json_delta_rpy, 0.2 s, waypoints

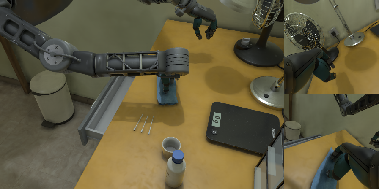R 613 -34 914, -1 0 -100, -46 89 1, 37, tips 15 22 123, 21 75 124, 5 74 124, -12 70 122. L 672 186 1027, 9 13 -99, -86 -50 -14, 15, tips 15 -32 124, 21 -62 125, 4 -62 125, -12 -62 122. Base. Camera 865 -679 1561, -34 62 -71, 88 48 0

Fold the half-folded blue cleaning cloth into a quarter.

{"right": {"position": {"x": -0.4, "y": -1.4, "z": -3.1}, "rotation": {"roll": -0.6, "pitch": -0.1, "yaw": -0.4}, "thumb": {"thumb_x": 1.0, "thumb_y": 5.0, "thumb_z": 0.0}, "index": {"index_x": 0.0, "index_y": -1.0, "index_z": 0.0}, "middle": {"middle_x": 0.0, "middle_y": 1.0, "middle_z": 0.0}, "ring": {"ring_x": 0.0, "ring_y": -1.0, "ring_z": 0.0}}, "left": {"position": {"x": 0.1, "y": -0.7, "z": -0.4}, "rotation": {"roll": -0.3, "pitch": 0.3, "yaw": -0.6}, "thumb": {"thumb_x": 0.3, "thumb_y": 0.4, "thumb_z": -0.3}, "index": {"index_x": 0.0, "index_y": 0.1, "index_z": -0.2}, "middle": {"middle_x": -0.1, "middle_y": -0.1, "middle_z": 0.2}, "ring": {"ring_x": 0.0, "ring_y": 0.1, "ring_z": 0.0}}, "base": {"forward": 0.4, "left": 0.0, "turn_left": 0.0}}
